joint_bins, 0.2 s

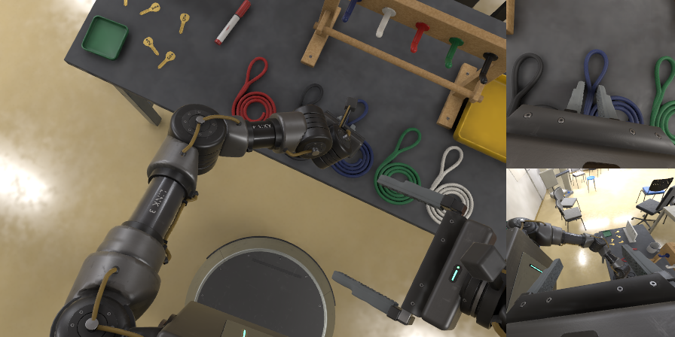R joints 110 31 -42 138 -65 15 -42, 320 -9 1506, 14 85 -51, 99 -11 9, 110. L joints 59 6 -96 69 -37 -43 -68, 596 -5 876, 50 -16 -85, -31 -95 0, 24. Torso joints 915. Camera 276 108 2081, 12 5 -99, 34 -94 -1

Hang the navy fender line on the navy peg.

128 128 128 128 128 128 128 255 128 128 128 127 128 128 128 0 128
